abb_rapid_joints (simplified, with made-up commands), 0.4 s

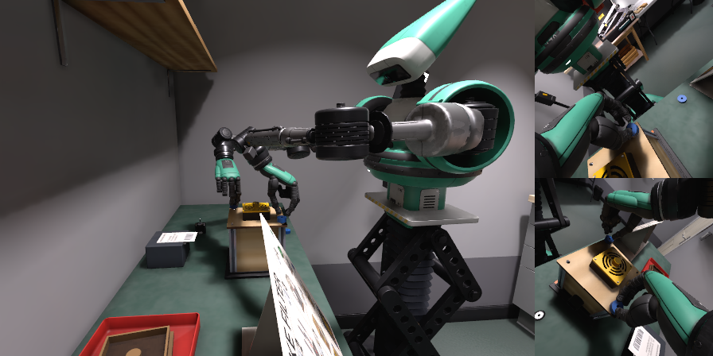R joints 69 31 -59 70 99 -87 -69, 518 -108 188, 0 -2 -100, -22 97 -2, 8, tips 15 34 125, 24 57 125, 6 57 124, -10 40 66, -22 40 59. L joints 90 17 -95 81 121 -105 -119, 374 28 197, 1 1 -100, 99 -10 1, 10, tips 16 -36 124, 25 -62 126, 7 -60 126, -10 -40 66, -22 -39 59. Torso joints 366. Base. Camera 479 788 450, -8 -98 -21, -100 8 0
T_ROB_R: MoveAbsJ [68.7,31.0,-59.4,69.7,99.3,-87.4,-69.2], v10, fine, tool0;
T_ROB_R: g_MoveTo 8.3;
T_ROB_R: Set_thumb [14.6,33.7,124.9];
T_ROB_R: Set_index [23.7,57.1,124.9];
T_ROB_R: Set_middle [6.2,57.0,123.9];
T_ROB_R: Set_ring [-9.6,40.3,66.1];
T_ROB_R: Set_little [-21.6,39.6,59.4];
T_ROB_L: MoveAbsJ [90.3,17.3,-94.8,80.8,120.8,-104.6,-119.3], v10, fine, tool0;
T_ROB_L: g_MoveTo 9.9;
T_ROB_L: Set_thumb [15.6,-36.2,123.7];
T_ROB_L: Set_index [24.8,-62.0,126.2];
T_ROB_L: Set_middle [6.6,-60.3,126.1];
T_ROB_L: Set_ring [-9.9,-40.0,66.0];
T_ROB_L: Set_little [-21.6,-38.6,59.2];
Set_torso [366.2];
Set_base [0.0,0.0,0.0];

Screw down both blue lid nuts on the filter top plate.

T_ROB_R: MoveAbsJ [63.5,45.2,-62.7,96.9,75.5,-63.6,-6.8], v300, fine, tool0;
T_ROB_R: Set_thumb [14.8,36.5,124.5];
T_ROB_R: Set_index [24.2,58.0,125.7];
T_ROB_R: Set_middle [6.1,59.8,126.7];
T_ROB_R: Set_ring [-9.6,40.4,66.2];
T_ROB_R: Set_little [-21.5,39.6,59.5];
T_ROB_L: MoveAbsJ [89.1,33.9,-93.2,94.4,124.1,-77.6,-79.8], v200, fine, tool0;
T_ROB_L: g_MoveTo 8.4;
T_ROB_L: Set_thumb [14.9,-35.8,124.4];
T_ROB_L: Set_index [23.8,-58.6,125.1];
T_ROB_L: Set_middle [6.1,-59.2,125.8];
T_ROB_L: Set_ring [-10.0,-39.6,66.1];
T_ROB_L: Set_little [-21.4,-38.6,59.3];
Set_base [0.1,-0.1,0.0];
